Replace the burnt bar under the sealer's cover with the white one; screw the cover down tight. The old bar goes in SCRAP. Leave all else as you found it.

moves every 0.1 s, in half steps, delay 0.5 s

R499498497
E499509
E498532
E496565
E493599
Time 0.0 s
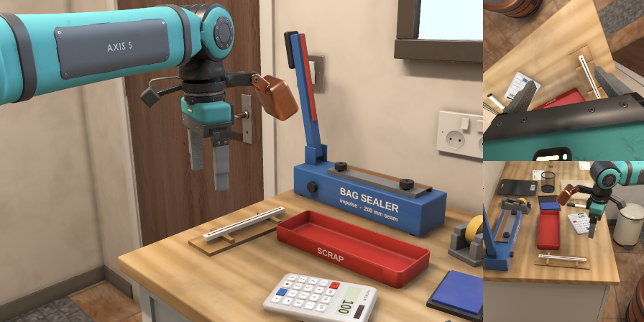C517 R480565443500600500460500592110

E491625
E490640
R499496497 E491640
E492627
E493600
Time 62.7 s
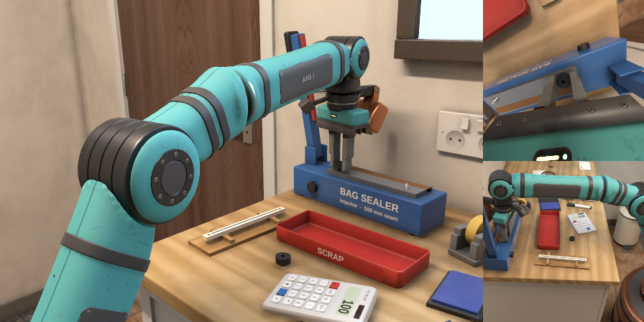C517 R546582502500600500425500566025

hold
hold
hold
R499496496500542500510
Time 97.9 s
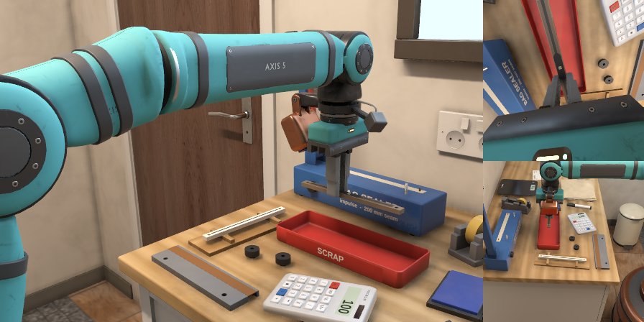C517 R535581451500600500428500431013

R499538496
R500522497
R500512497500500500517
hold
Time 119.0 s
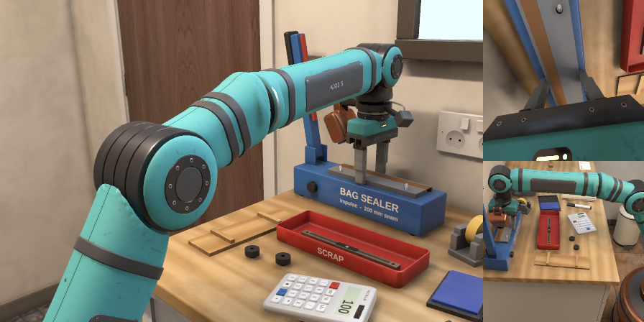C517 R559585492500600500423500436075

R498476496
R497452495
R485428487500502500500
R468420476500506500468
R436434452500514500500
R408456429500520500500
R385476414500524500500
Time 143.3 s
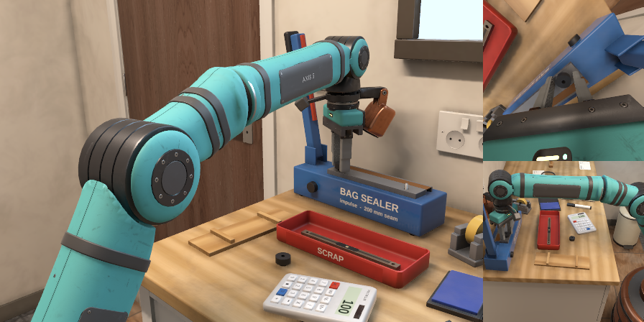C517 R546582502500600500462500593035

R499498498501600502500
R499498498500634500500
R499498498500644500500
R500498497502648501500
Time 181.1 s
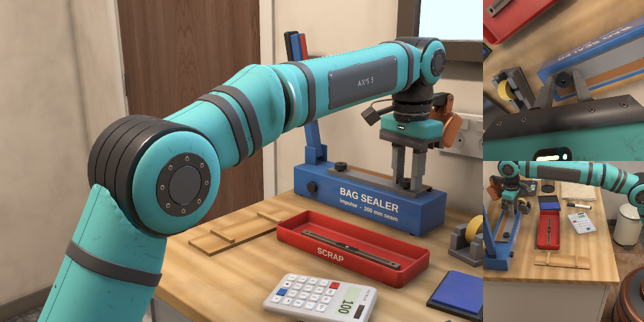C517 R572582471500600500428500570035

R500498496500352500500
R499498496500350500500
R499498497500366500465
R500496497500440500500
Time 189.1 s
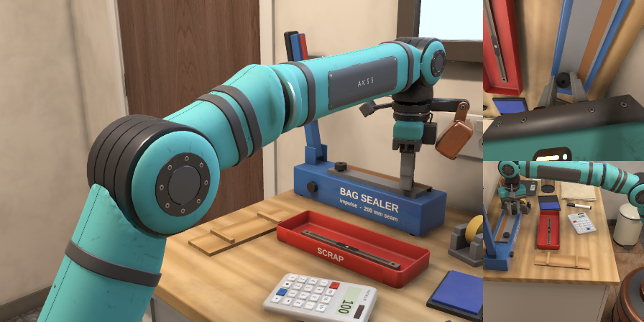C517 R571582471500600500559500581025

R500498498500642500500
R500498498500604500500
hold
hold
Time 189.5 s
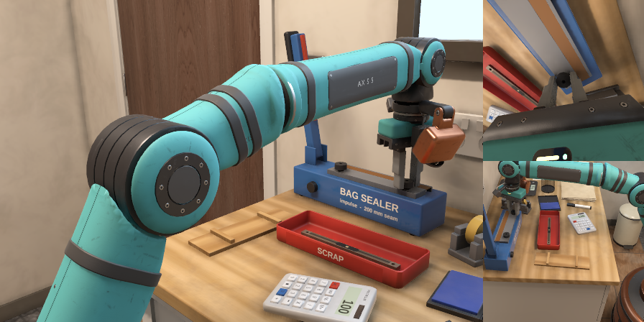C517 R571582471500600500599500513025

hold
hold
hold
R500498497500454500510
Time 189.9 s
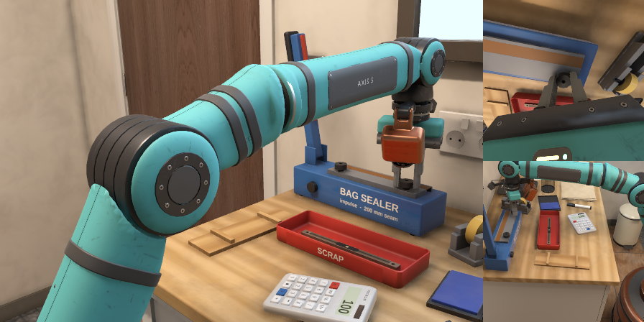C517 R571582471500600500584500446025

R500498497500410500500
R499496496500372500500
R498494496502358499500
R497494497502352499500
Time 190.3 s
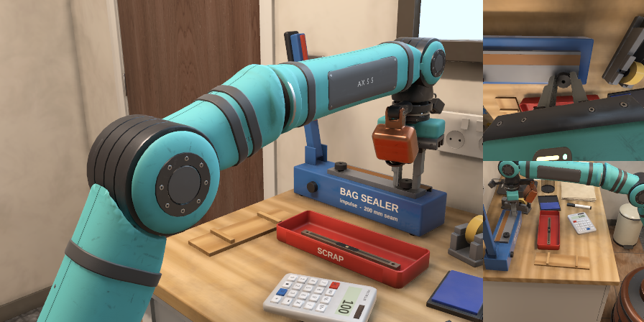C517 R571582471500600500580500441025

R498496498500352500500
R498498498500352498500
R499498497501352498500
R498496496501350498500
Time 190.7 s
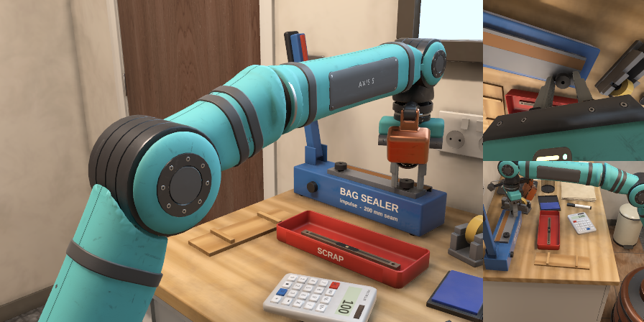C517 R572582471500600500600500492035

R498496496500350500500
R499498498500350500500
R499498498500352500500
R500498498500352500500
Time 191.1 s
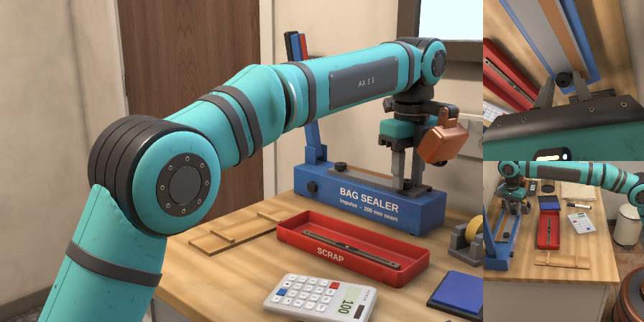C517 R572582471500600500574500567035

R498496498500352498500
R498496498500352498500
R499496497500350500500
R499496497500350500500
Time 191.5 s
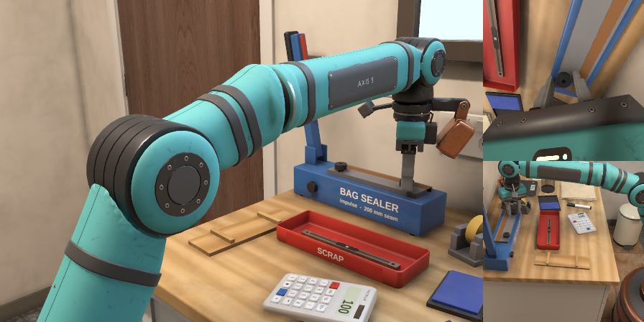C517 R571582471500600500512500599035

R500498497500350500500
R500496496500352500500
R499496496500352500500
R499496496500352500500
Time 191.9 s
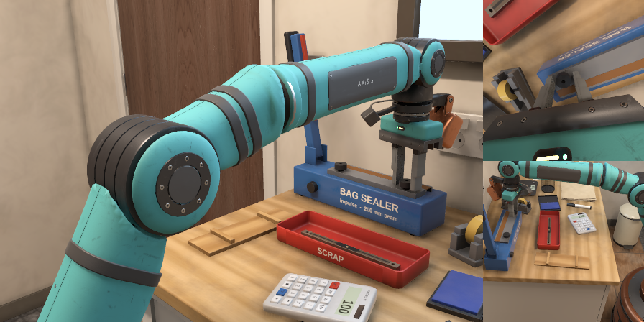C517 R571582471500600500436500577035

R498498498500352500500
R499498498500352500500
R499496497500366500465
R500496497500440500500
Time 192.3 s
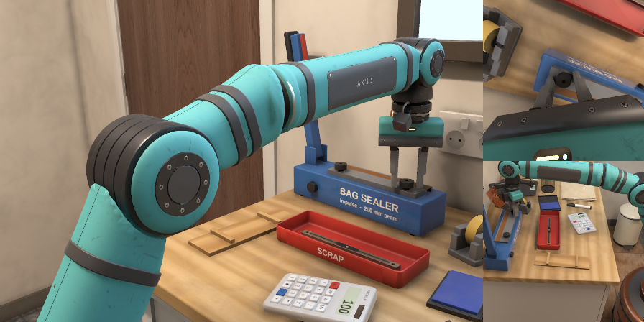C517 R571582471501600500400501496035

R500496497500528500500
R499498498501600502500
R499498498501634502500
R499498499501644501500
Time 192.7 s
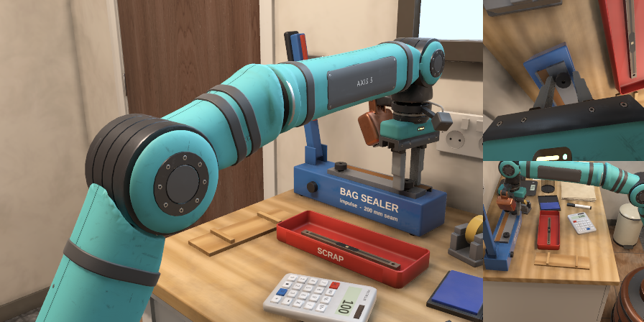C517 R571582471501600500427501432035

R499498497500648500500
R499498497500648500500
R500498498502648500500
R500498498502648502500
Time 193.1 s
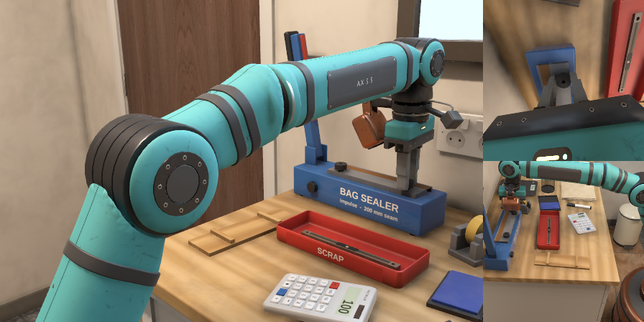C517 R571582471501600500420501440025

R499498498502650501500
R499498498501650502500
R500498497500650500500
R500498497500648500500
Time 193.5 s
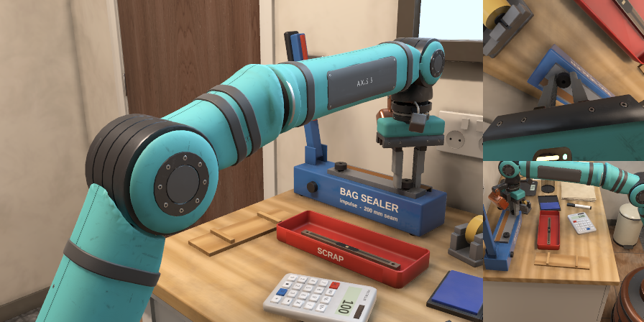C517 R571582471501600500401501516025

R501498498500648500500
R501498498500648500500
R500498498500650500500
R500498498500650500500
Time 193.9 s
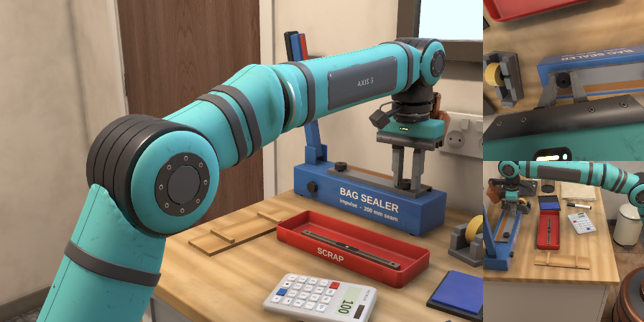C517 R571582471500600500444500583025

R501498497500650500500
R501498497500648500500
R500498497500648500500
R500498497500648500500
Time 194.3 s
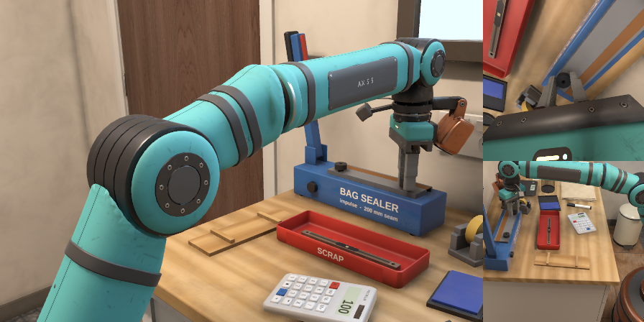C517 R571582471500600500521500598025

R499498497500650500500
R501498496500650500500
R500498496500642500500
R499498496500604500500
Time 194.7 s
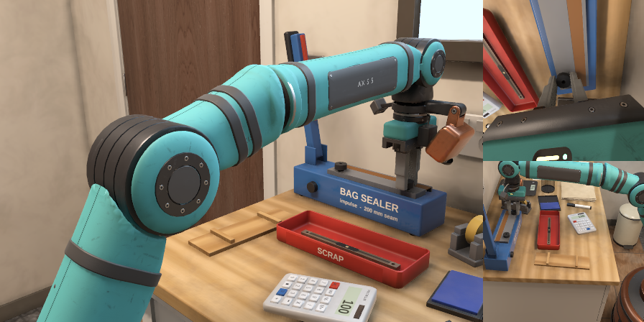C517 R571582471500600500591500542025

hold
hold
R501496497500508500500
hold
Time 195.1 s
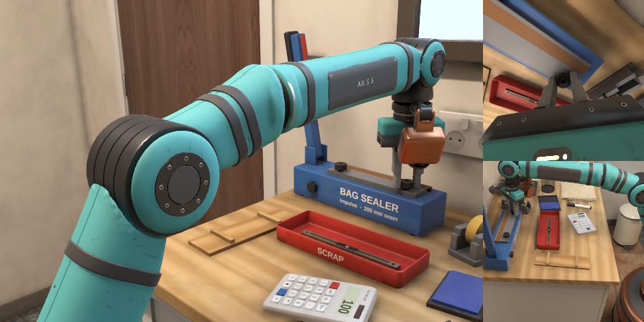C517 R571582471500600500596500472025

hold
R499496496500454500510
R499496496500408500500
R499496496500370500500
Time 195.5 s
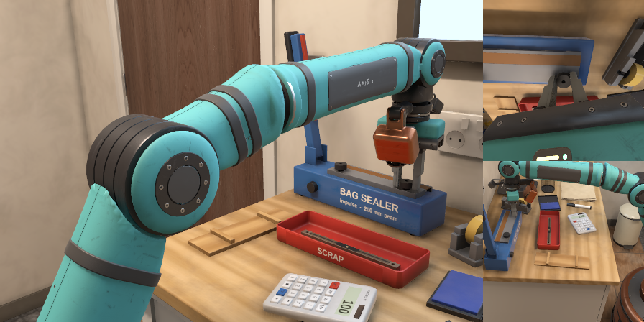C517 R571582471500600500581500441025

R498496496500354500500
R499496496500348500500
R500496496500346498500
R498498498500346498500
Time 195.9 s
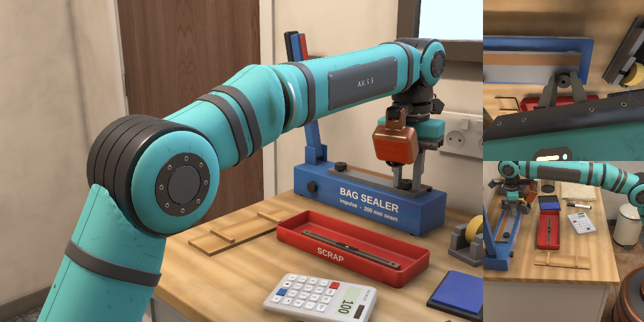C517 R571582471500600500586500449025

R499498497501346498500
R498496499500348500500
R500496497500348500500
R499496498500348500500
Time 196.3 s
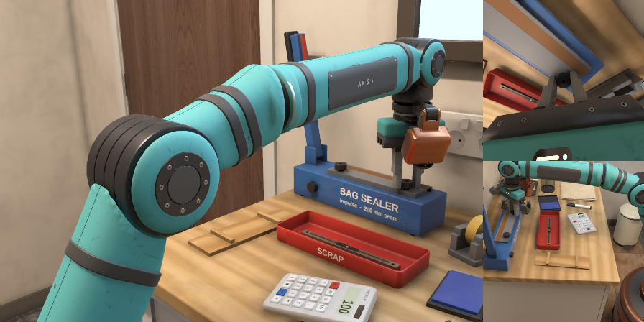C517 R571582471500600500597500524035

R498496496500348500500
R497496496500348500500
R498498498500360500465
R499498498500416500500
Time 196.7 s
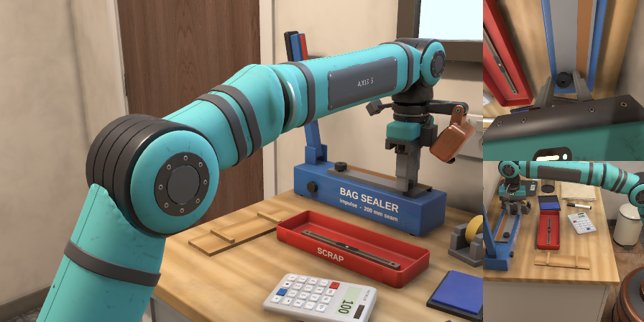C517 R572582471500600500547500588035

R499498497500484500500
R499498497501538498500
R499498497501564498500
R499498497500572500500
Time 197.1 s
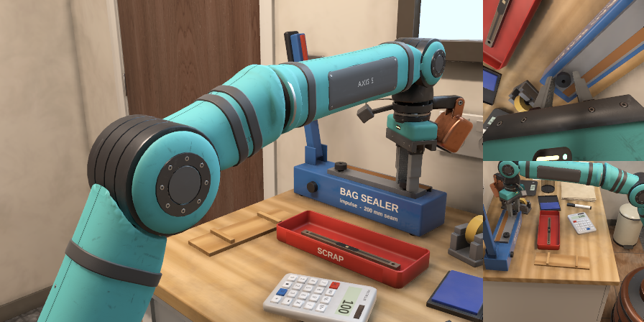C517 R571582471500600500467500594032

R499498497500576500500
R499498497500576500500
R498498498500576500500
R498498498500576500500
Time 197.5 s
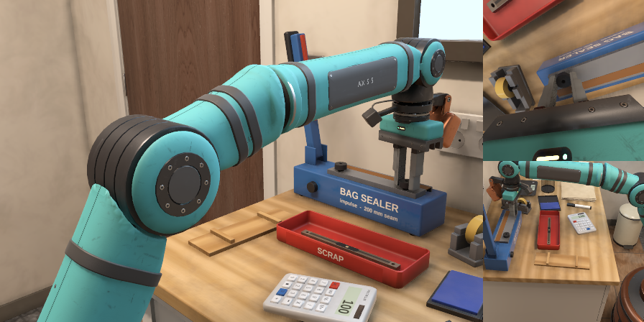C517 R571582471500600500455500589025

R500498498502576500500
R500498498502576500500
R499498496502576500500
R499498496500574500500
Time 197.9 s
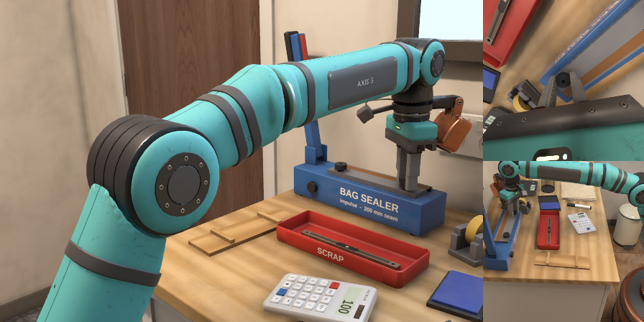C517 R571582471500600500495500600025

R499498498500574500500
R499498498500576500500
R499498498500576500500
R500498497500576500500
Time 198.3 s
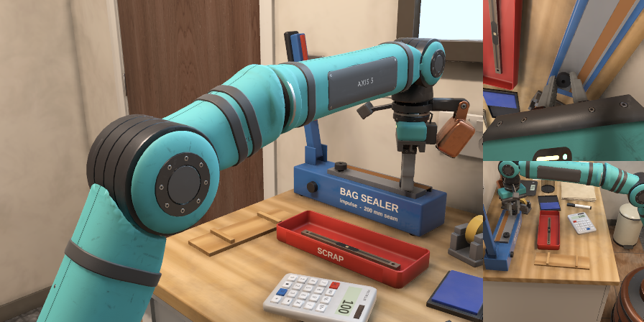C517 R571582471500600500536500593025

R500498497500576500500
R500498497500576500500
R499498497500576500500
R499498497500576500500
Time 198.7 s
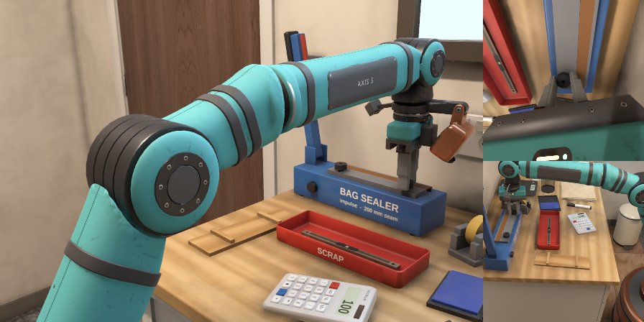C517 R571582471500600500570500571025

R499498497502574501500
R499498498502562500500
R500498498502548500500
R498496498500498500500
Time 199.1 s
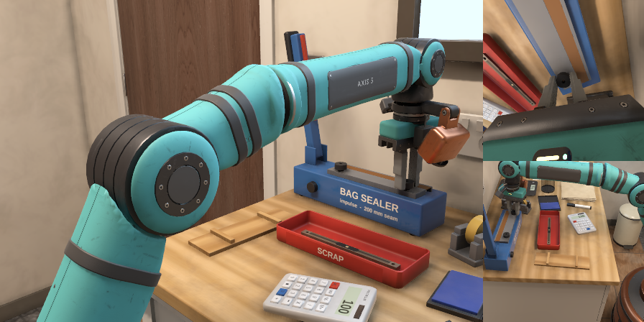C517 R571582471500600500595500532024

hold
hold
hold
hold
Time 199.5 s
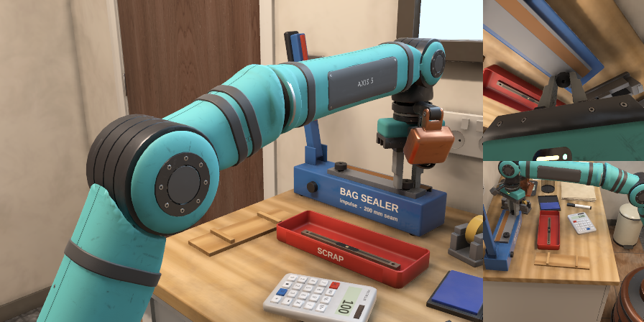C517 R571582471500600500600500502024

R498496496500496500518
hold
hold
R500498498
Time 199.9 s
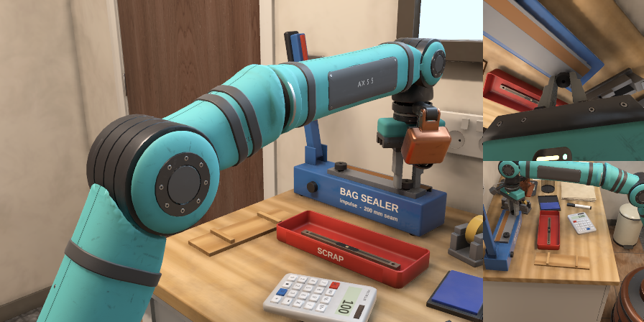C517 R571582471500600500600500503024

R500498498
R500484498
R498466498
R498440496
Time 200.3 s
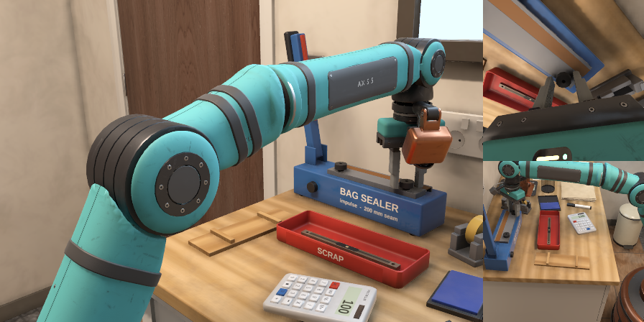C517 R571582471500600500600500505042

R498420496
R489402487
R475392477500500500538
R454396455
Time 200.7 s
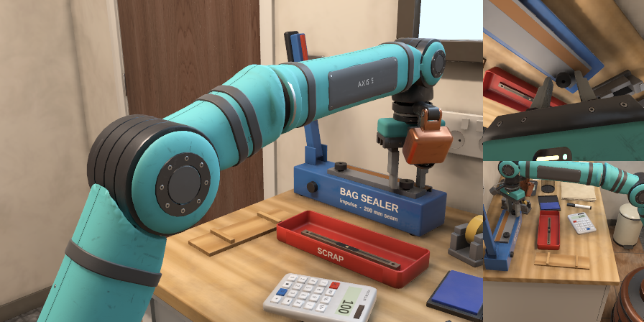C517 R571581471500600500600500505042

R435406438
R426426428
R426442428
R435458438
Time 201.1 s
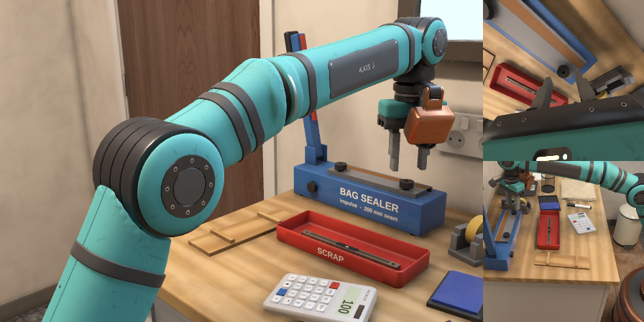C517 R570567470500600500600500505054

R449470451
R466480468
R481488481
hold
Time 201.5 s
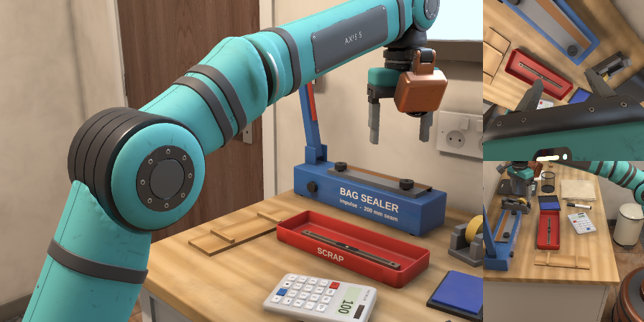C517 R561555462500600500600500505080

hold
hold
R486500507500484500462
R471508522500464500500
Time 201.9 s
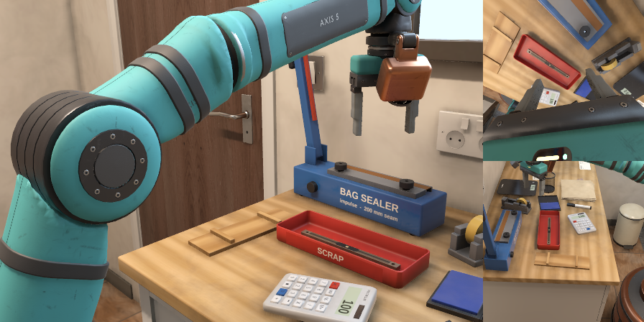C517 R554551455500600500600500505080

R451518541502438500500
R439526555502418500500
R435532568500400498500
R434536577501388498500
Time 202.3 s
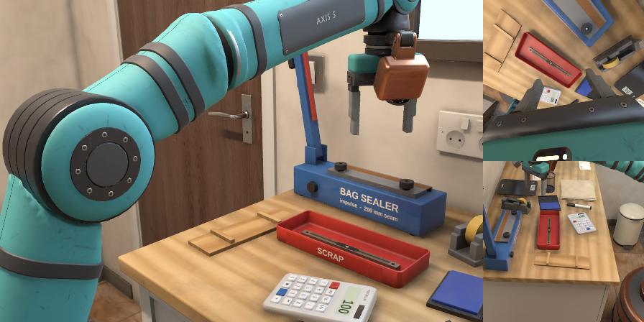C517 R553551454500600500600500506077

R442538585500382500500
R452540588500380500500
R469540591500380500500
R486538594502380499500
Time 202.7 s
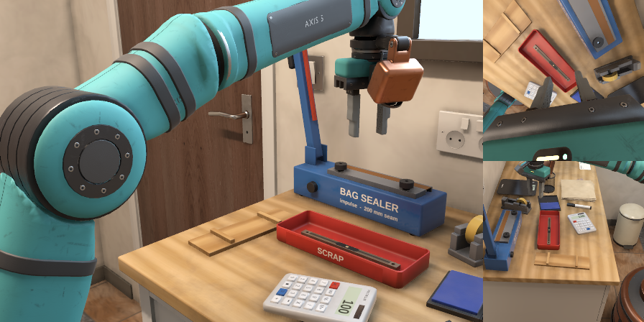C517 R545554462500600500589500545042

R512538597502378499500
R532538599500380500500
R546536595500386500500
R548534586500398500500
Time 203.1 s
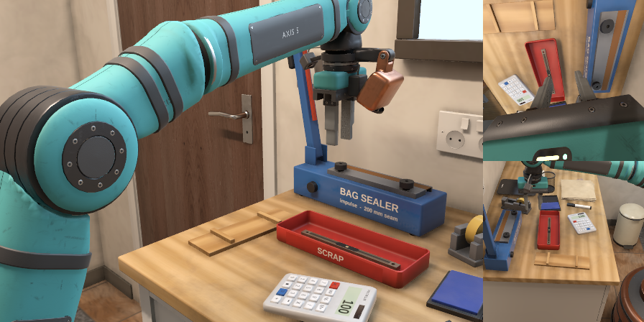C517 R537561476500600500544500590042

R538534565502422500500
R524532545502446501500
R514522522502470501500
hold
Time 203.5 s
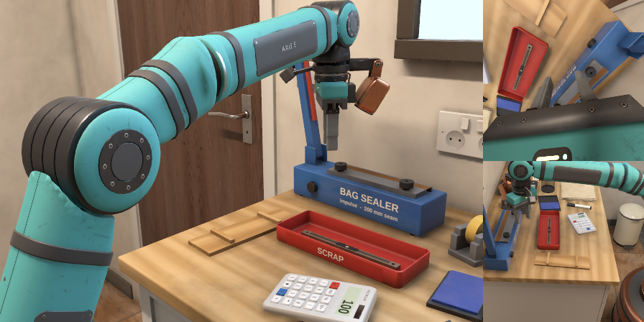C517 R540567492501600500480501598042

hold
hold
R498498499
hold
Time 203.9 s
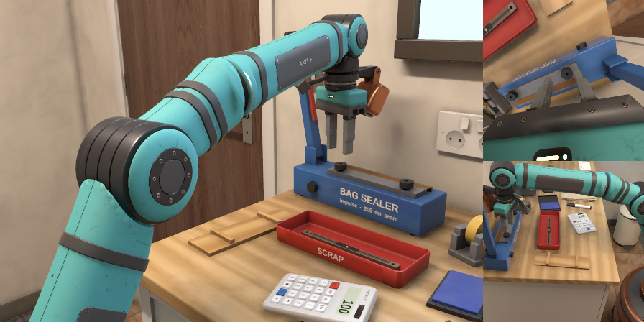C517 R545573501500600500448500585042

R498500499
R499514497
R499532497
R499542497
R499544497
R499530497
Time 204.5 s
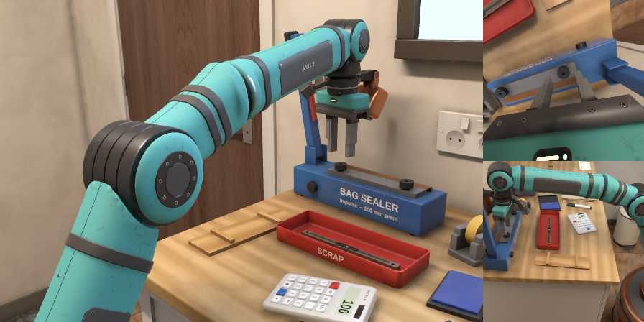C517 R546574502500600500445500583042

hold
hold
hold
hold
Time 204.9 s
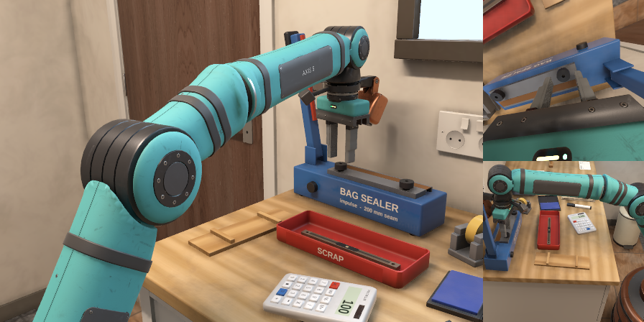C517 R546580502500600500445500583042

R498496499500500500460
R498496499500500500460
R498498499500500500470
hold
